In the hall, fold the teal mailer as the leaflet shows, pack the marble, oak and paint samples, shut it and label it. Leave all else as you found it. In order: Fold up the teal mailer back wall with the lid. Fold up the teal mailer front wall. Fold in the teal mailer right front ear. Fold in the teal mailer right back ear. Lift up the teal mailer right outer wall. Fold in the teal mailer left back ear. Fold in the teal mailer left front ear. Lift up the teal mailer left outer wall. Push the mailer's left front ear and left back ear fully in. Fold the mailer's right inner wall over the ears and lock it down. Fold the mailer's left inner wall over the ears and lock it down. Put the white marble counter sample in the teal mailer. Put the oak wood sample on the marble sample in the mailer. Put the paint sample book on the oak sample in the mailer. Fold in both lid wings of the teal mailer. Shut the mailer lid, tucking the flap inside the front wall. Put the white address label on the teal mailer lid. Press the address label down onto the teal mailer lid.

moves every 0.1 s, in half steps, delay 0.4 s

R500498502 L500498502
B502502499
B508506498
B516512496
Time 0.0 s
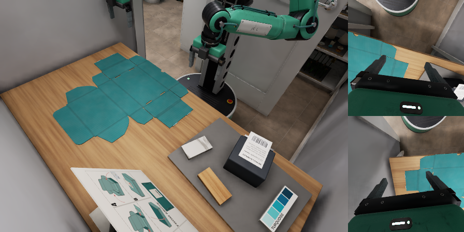C551 R443621486500600500579500439110e508599544 L536625407499600500579500439110e624586434

R502500496 B524519493
B531525491
B537530489
B543534488
B548537487
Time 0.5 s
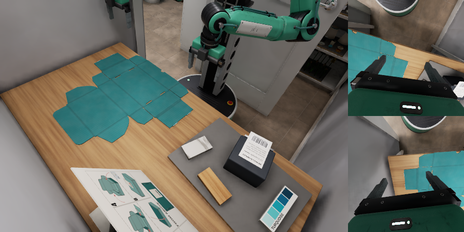C551 R443621483501600500578499438110e508599540 L534625402499600499579500438110e623586430

B552540486
B554542484
B555543484
B555543485
B553542485
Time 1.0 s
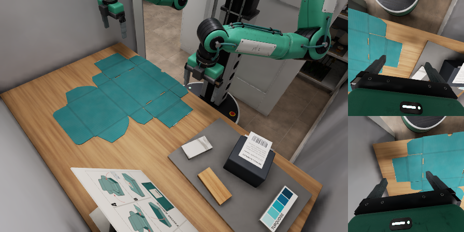C551 R440621457501600500575500434110e508599510 L528625372499600500576500435110e618586394

B551540485
B547537487
B542533488
B536529490
B529523492
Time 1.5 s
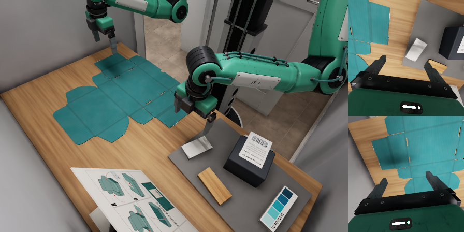C551 R436621431501600500572500430110e507599484 L519625342499600500572501431110e611586363

B522517494
B514511496
B506505498
hold
hold
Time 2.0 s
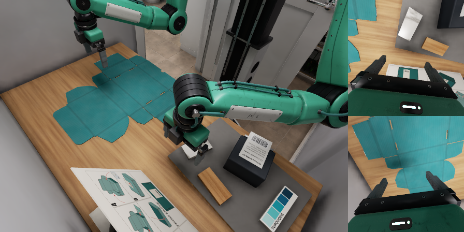C551 R432621410501600500569500427110e504599458 L511625318499600500569501428110e603586332

hold
hold
hold
hold
hold
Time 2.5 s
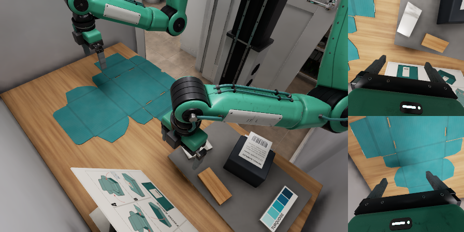C551 R431621410500600500569500427110e504599456 L510625317499600500569500428110e602586330

hold
L502498502
hold
R494508505500500500478 L486506517500500500478
R481528512500498500500 L457522552
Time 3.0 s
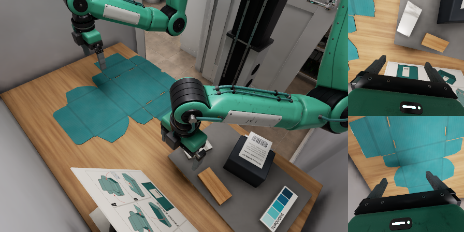C551 R431621410501600500569500427110e504599456 L510625317499600500569500428110e602586330

R468544521500498500466 L433534580500498500460
R462550524 L424538591500498500478
R464548523498498500476 L424538589500498500475
R466548521 L426540589
R466548521500498502476 L426540587498498500476
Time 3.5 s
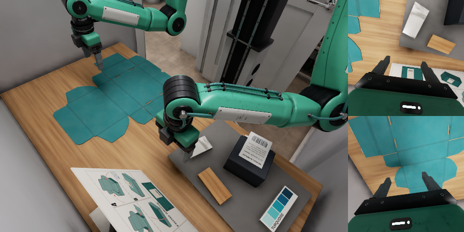C551 R428626411501600501569500428067e502600458 L502629325499600500569501428069e595589335

R466548519500496502500 L426538587
R466546519500496502477 L426536587500498500477
R466548519 L426538587
R473538516 L440530572500498502500
R487518509 L471514537
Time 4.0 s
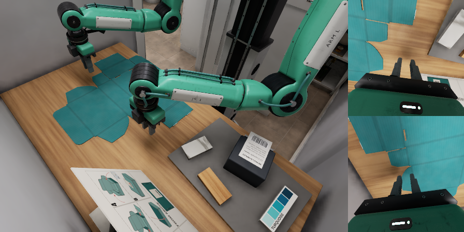C551 R418640417501600500571500429022e497599462 L482640349500600500571499429022e575592349

hold
L506498497
hold
hold
hold
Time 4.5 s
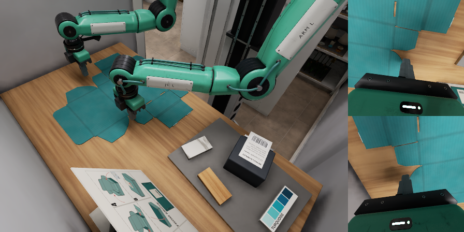C551 R412648420500600500571500430000e494599464 L469647363500600500572500430000e563590359

hold
L502496500
hold
hold
hold
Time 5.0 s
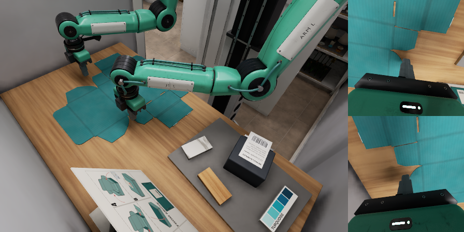C551 R412648420500600500571500430000e494599464 L469647363500600500572500430000e563591359

R502534500 L502534502
R502566500 L502568502e490496505
R502568500 L502568502e490496505
R502544500 L500542498
R502520500 L502520500
L504510500
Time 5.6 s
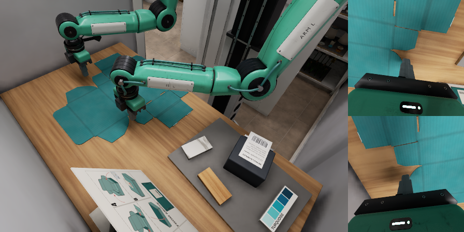C551 R412650420500600500571500430000e494599464 L469649363500600500572500430000e563591359

hold
hold
R512506497 L501506508
R519502492 L495502516
R525502490 L490500521
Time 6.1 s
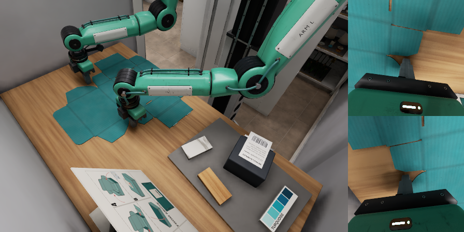C551 R412660420500600500571500430000e493598464 L469658363499600500571500430000e561590360

R525500488 L488500521502502500500
R519500488498504500500 L485500511502504500500
R511500491498506500500 L482500498500506500500
R503500490500508498500 L474500484500508502500
R499500488500510498500 L466500477502510502500
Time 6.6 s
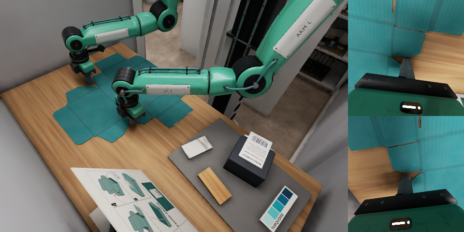C551 R414660419500600500571501430000e496599464 L467658365500600499572499430000e560590362

R495500484498512498500 L461500473502512502500
R494500482498512498500 L459500472500514504500
R495500486498512500500 L465500471500512502500
R495500490500512500500 L469500473500512502500
R495500492500510500500 L474500474498510502500
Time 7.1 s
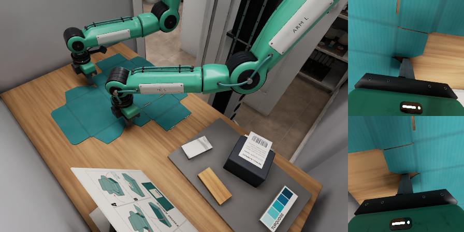C551 R415660417500600501566501425000e496599461 L462658362501600500567499425000e552585361

R493498493500508500500 L480500476498508502500
R492492501 L490496479
R487482509500500502510 L500488482
R484470505500490500507 L511476493498500504500
R484464495498474500523 L517466509499502508500
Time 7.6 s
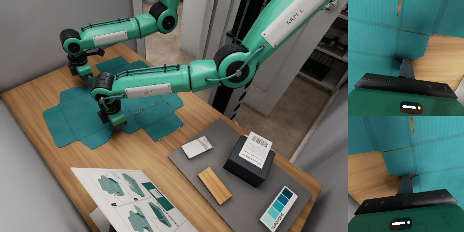C551 R413660414500600500558500419000e494598458 L453658356500600500558500419000e543579359

R480468478498452498500 L529470537497500516500
R477478466500436498529 L538476567496500526500e591556506
R474486458500424496500 L546484590495500535500e608562516
R474490456500420496518 L549488600495500539500
R472490454498418496500e434470482 L552490608496500541500
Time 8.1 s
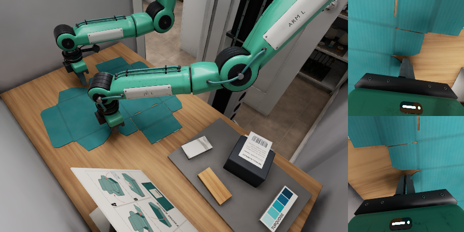C551 R409654414501600500568499426023e489597459 L454653354496600499557502418000e552584357

R474490454498416496519 L552490608494500541500
R474490452498416496500 L550490608494500541500
R474490456498422496500 L550490606494500541500
R486492473498452498500 L550490606494500543500
L549490600495500539500e585510555
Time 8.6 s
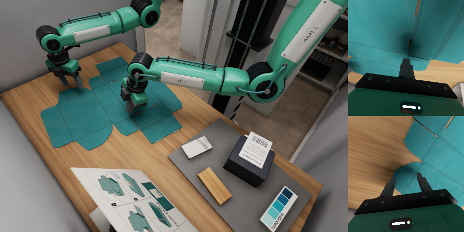C551 R401652402504600501599496489070e472590457 L466649379464593494554516417000e581598365

R504498500500498500500 L532492565498502524500
L512496523499502510500
L502500500
hold
L502500500
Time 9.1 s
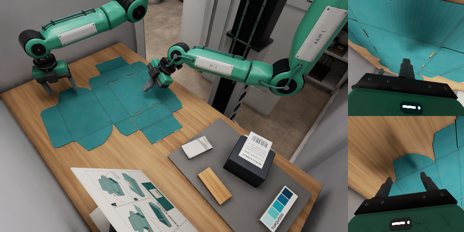C551 R396650395506600502594494534080e464585454 L477647403436576490547528416000e601602378

hold
R504494502
R506494501
hold
hold
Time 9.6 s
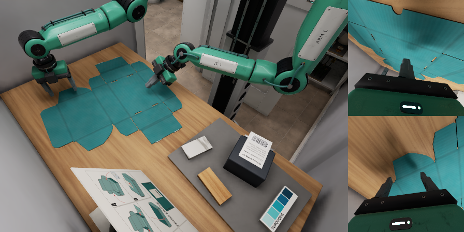C551 R396650395506600502594493534080e464585453 L478647406433573490545529416000e603602379

hold
R498524498500498502500 L502524504500498500500
R494550497 L503548506500496500500
R496548498500498500500 L503548506
R500530500 L500532502
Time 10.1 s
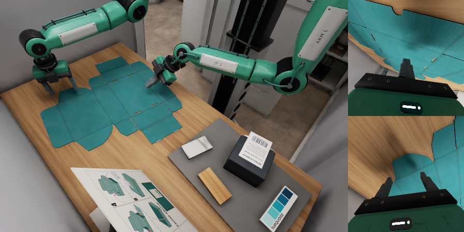C551 R397650395506600502594493534080e465585454 L478647406433573490545529416000e603602379

R504514500 L502524500
L504522500
L504522500
hold
hold
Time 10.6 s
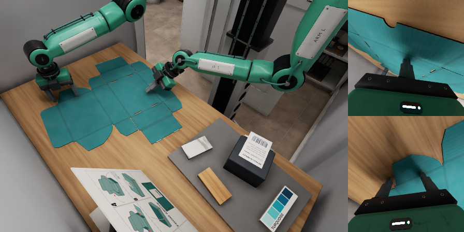C551 R396659395505600502594494535080e463583451 L478656407433573488546530417000e602602382

R510502503 L504526500
R516502505 L504528500
R521502506
R520500504
R516498505
R514496505500498496500
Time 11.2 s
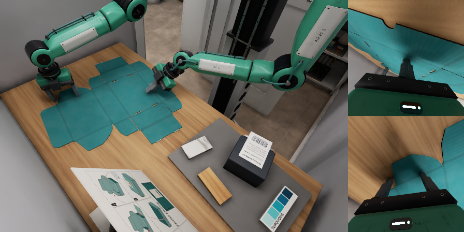C551 R397659395504600502594495535081e464584452 L478656407431572488546530416000e602602383

R512494503491498491500 L504530498
R512492503485500487507
R514492503481500486500
R512492503480500484500
R512494503480500484500
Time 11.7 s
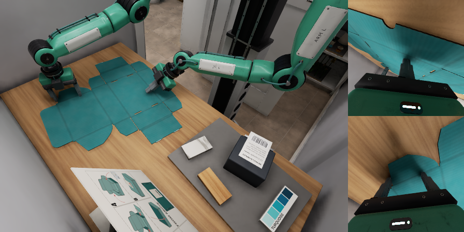C551 R398659395504600501594496534083e466586454 L478656407432572488546530416000e603602383

R512496503480502484500
R512496501484504483500
R512494501488506481500
R512490499494510480500
R512490497498514480500
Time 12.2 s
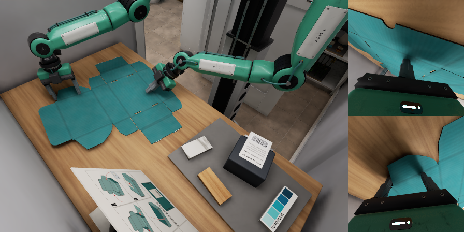C551 R398656395514597481594493534083e466587458 L478656407431572489546530416000e603602382

R512490495500516480500
R510490495500516480500
R510484497500516480500
R510476499502512478500
R510464501502508480500
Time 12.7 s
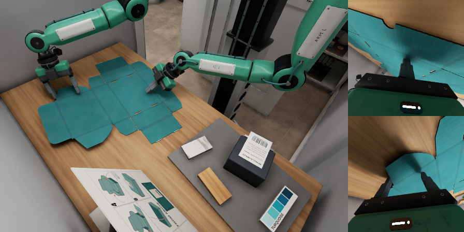C551 R398654394525593472595482525083e463585456 L478656407431572489546530416000e603602383

R510454505502502482504
R511442511503494488500
R516436517501488494490e502502504
R520428522498478504492e516514517
R529426530497470512493
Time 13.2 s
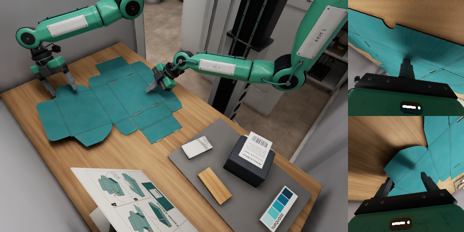C551 R398649394534589469594469515082e460582453 L478656407431572489546530416000e603602383

R535424535495468516500
R542426540494470519488e526524564
R554432547490474519500e523522598
R565436554488480519491e520514631
R580446561488486521500e520502657
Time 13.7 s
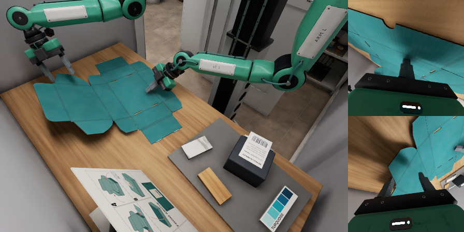C551 R402631398537589474591471529068e463585458 L478656407431572488546530416000e603602383

R590458566486488521497e522482679
R601478569484488520500e537468683
R605496571482488520500e571472660
R603514569482488522500e606484633
R598530567482490524500e631484615
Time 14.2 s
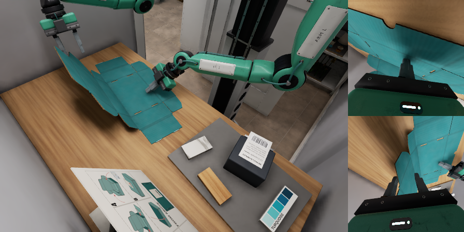C551 R419613413521593472587495549045e470588496 L478656407431572488546530416000e602602383

R592544562484494522500e639478598
R584554559487496517500e636470580
R573556550491498511500e618468560
R562558545495500507500e598470543
R556556537e579474531
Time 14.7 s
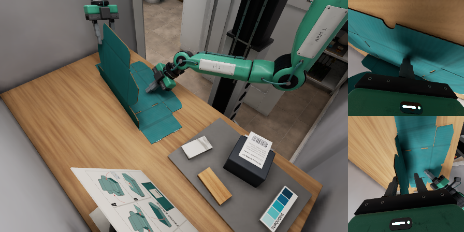C551 R445615432505591458580521556045e498582531 L478656407431572488546530416000e602602383

R547550532e562478520
R528532520
hold
R502504502
hold
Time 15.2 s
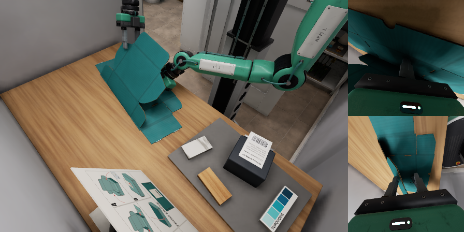C551 R462628443498588452578531555045e520576542 L478656407431572488546530416000e602602383

hold
hold
R468472477
R434444454
R412436440502500500500e397542451
